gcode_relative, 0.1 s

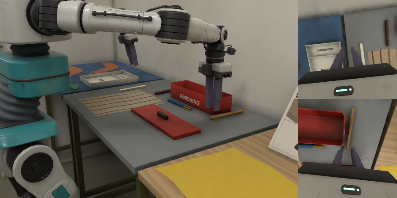R 543 -391 54, 0 -1 -100, -23 -97 1, 30. L 640 223 119, 24 -3 -97, -13 -99 0, 32. Base. Camera -275 -1026 408, 60 74 -31, 77 -63 -1

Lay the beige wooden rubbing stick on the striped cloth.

T1 G91 G1 X1.3 Y-0.8 Z-9.9
